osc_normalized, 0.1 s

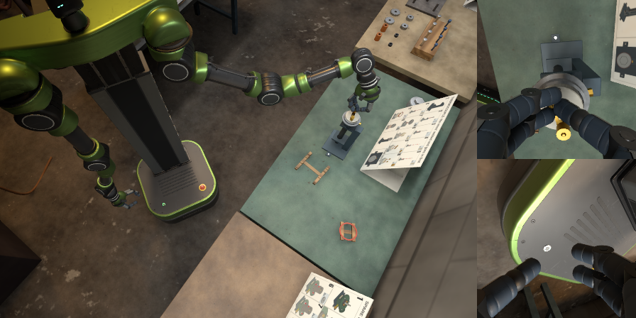R 100 -252 403, -4 54 -84, -72 57 40, 29, tips 0 -24 145, 12 23 147, -12 23 146. L 376 851 1027, 1 1 -100, 94 35 1, 0, tips 0 6 143, 12 -4 145, -12 -8 146. Base. Camera 788 142 2042, -37 15 -92, 41 91 -2

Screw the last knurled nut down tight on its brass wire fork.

[0.000, 0.000, 0.000, 0.000, 0.000, 0.000, 0.54, 0.000, 0.000, 0.000, 0.000, 0.000, 0.000, 0.000, 0.000, 0.000, 0.000, 0.000, 0.000, 0.000, 0.000, 0.000, 1.00, 0.000, 0.026, 0.010, 0.000, -0.027, 0.007, 0.000, -0.021, 0.007, 0.000, 0.000, 0.000]
